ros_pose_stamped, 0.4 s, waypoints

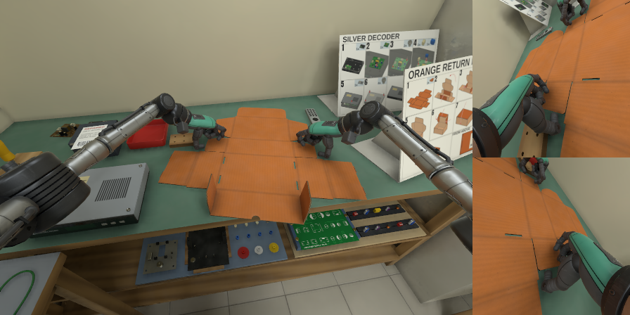R 690 -170 0, 7 9 -99, 58 80 11, 30, tips 15 16 107, 16 78 108, 6 44 75, -10 40 66, -21 39 60. L 692 172 0, 6 -9 -99, -61 79 -11, 30, tips 15 -16 107, 16 -79 108, 6 -43 74, -10 -40 66, -22 -40 60. Base. Head 7 34. Camera 153 11 455, 72 10 -68, 12 -99 -2
right_pose: {position: {x: 0.6904, y: -0.1704, z: -0.0003}, orientation: {x: 0.308, y: 0.950, z: 0.051, w: 0.018}}
right_gripper: {position: 0.0304}
right_thumb: {thumb_x: 0.0153, thumb_y: 0.0156, thumb_z: 0.1071}
right_index: {index_x: 0.0162, index_y: 0.0785, index_z: 0.1076}
right_middle: {middle_x: 0.0062, middle_y: 0.0437, middle_z: 0.0745}
right_ring: {ring_x: -0.0097, ring_y: 0.0402, ring_z: 0.0663}
right_little: {little_x: -0.0212, little_y: 0.0390, little_z: 0.0600}
left_pose: {position: {x: 0.6922, y: 0.1722, z: -0.0004}, orientation: {x: -0.323, y: 0.945, z: -0.055, w: 0.013}}
left_gripper: {position: 0.0302}
left_thumb: {thumb_x: 0.0152, thumb_y: -0.0158, thumb_z: 0.1069}
left_index: {index_x: 0.0162, index_y: -0.0785, index_z: 0.1076}
left_middle: {middle_x: 0.0059, middle_y: -0.0435, middle_z: 0.0743}
left_ring: {ring_x: -0.0098, ring_y: -0.0402, ring_z: 0.0657}
left_little: {little_x: -0.0217, little_y: -0.0395, little_z: 0.0597}
base: {forward: 0.0000, left: 0.0000, turn_left: 0.000}
head: {pan: 0.120, tilt: 0.601}

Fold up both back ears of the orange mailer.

right_pose: {position: {x: 0.6919, y: -0.1578, z: 0.0117}, orientation: {x: 0.309, y: 0.945, z: 0.103, w: 0.033}}
right_thumb: {thumb_x: 0.0172, thumb_y: 0.0154, thumb_z: 0.1065}
right_index: {index_x: 0.0165, index_y: 0.0781, index_z: 0.1069}
right_middle: {middle_x: 0.0062, middle_y: 0.0430, middle_z: 0.0746}
right_ring: {ring_x: -0.0098, ring_y: 0.0400, ring_z: 0.0668}
right_little: {little_x: -0.0205, little_y: 0.0390, little_z: 0.0600}
left_pose: {position: {x: 0.6934, y: 0.1596, z: 0.0117}, orientation: {x: -0.321, y: 0.941, z: -0.107, w: 0.032}}
left_gripper: {position: 0.0307}
left_thumb: {thumb_x: 0.0172, thumb_y: -0.0158, thumb_z: 0.1069}
left_index: {index_x: 0.0165, index_y: -0.0781, index_z: 0.1069}
left_middle: {middle_x: 0.0060, middle_y: -0.0435, middle_z: 0.0751}
left_ring: {ring_x: -0.0106, ring_y: -0.0402, ring_z: 0.0658}
left_little: {little_x: -0.0213, little_y: -0.0397, little_z: 0.0598}
head: {pan: 0.118, tilt: 0.601}
